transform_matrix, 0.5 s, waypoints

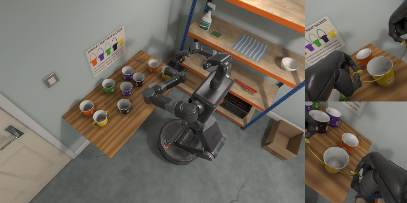R 422 -285 969, -3 15 -99, 98 19 -1, 0, tips 18 37 105, 19 55 108, 7 45 62, -10 43 56, -22 42 51. L 413 -113 971, 35 -23 -91, -93 7 -37, 0, tips 18 -36 107, 19 -54 108, 7 -45 63, -10 -43 56, -22 -42 51. Base. Camera -73 806 2143, 29 -43 -85, -77 -64 7
right matrix: -0.184 0.982 -0.034 0.422 0.972 0.187 0.145 -0.285 0.149 -0.007 -0.989 0.969; gripper: 0.000; thumb: 0.018 0.037 0.105; index: 0.019 0.055 0.108; middle: 0.007 0.045 0.062; ring: -0.010 0.043 0.056; little: -0.022 0.042 0.051
left matrix: -0.146 -0.926 0.349 0.413 -0.970 0.065 -0.233 -0.113 0.193 -0.373 -0.908 0.971; gripper: 0.000; thumb: 0.018 -0.036 0.107; index: 0.019 -0.054 0.108; middle: 0.007 -0.045 0.063; ring: -0.010 -0.043 0.056; little: -0.022 -0.042 0.051
base: 0.000 0.000 0.000

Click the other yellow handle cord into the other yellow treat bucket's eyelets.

right matrix: -0.048 0.999 -0.007 0.469 0.990 0.048 0.130 -0.277 0.130 0.000 -0.991 0.904; thumb: 0.020 0.049 0.098; index: 0.022 0.043 0.100; little: -0.022 0.042 0.050
left matrix: -0.026 -0.925 0.379 0.462 -0.980 -0.052 -0.194 -0.112 0.199 -0.376 -0.905 0.907; thumb: 0.019 -0.049 0.100; index: 0.022 -0.039 0.097; middle: 0.007 -0.045 0.064; little: -0.021 -0.041 0.052
